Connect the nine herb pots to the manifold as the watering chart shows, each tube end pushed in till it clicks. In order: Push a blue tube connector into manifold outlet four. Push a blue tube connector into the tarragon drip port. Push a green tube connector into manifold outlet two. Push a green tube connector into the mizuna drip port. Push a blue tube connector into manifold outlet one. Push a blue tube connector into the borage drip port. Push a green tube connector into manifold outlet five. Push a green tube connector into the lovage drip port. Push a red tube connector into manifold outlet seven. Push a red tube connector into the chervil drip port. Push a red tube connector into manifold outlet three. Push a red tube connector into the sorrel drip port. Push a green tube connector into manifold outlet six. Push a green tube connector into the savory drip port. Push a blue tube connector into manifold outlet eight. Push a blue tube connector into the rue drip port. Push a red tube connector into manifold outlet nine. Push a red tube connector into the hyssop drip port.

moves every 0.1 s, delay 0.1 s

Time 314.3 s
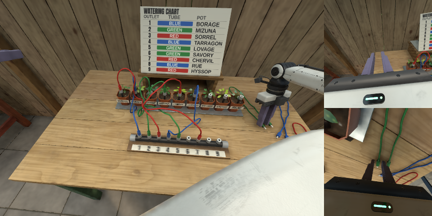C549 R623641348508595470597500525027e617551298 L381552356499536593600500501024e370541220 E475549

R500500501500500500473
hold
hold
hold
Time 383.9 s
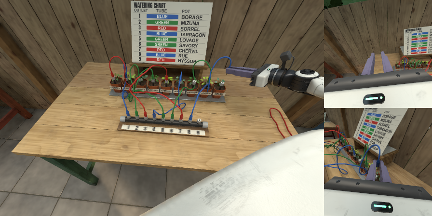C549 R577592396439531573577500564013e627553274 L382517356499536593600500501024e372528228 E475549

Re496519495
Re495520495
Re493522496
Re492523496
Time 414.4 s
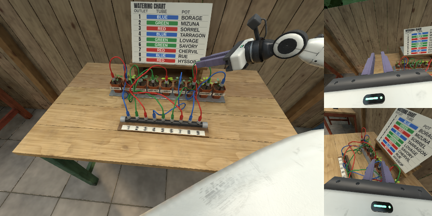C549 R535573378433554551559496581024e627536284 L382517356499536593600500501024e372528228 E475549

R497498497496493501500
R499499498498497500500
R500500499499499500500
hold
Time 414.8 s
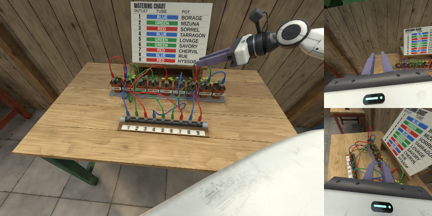C549 R534572377429556544553500585024e626536286 L382517356499536593600500501024e372528228 E475549

hold
hold
hold
hold
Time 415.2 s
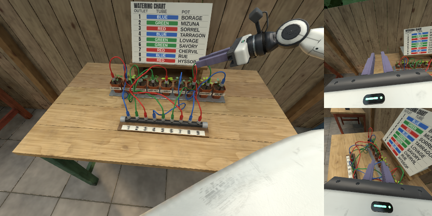C549 R534572377429556544553500585024e626536286 L382517356499536593600500501024e372528228 E475549

hold
hold
hold
hold
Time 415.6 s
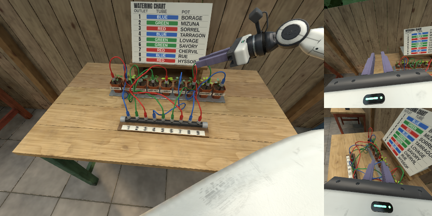C549 R534572377429556544553500585024e626536286 L382517356499536593600500501024e372528228 E475549

done
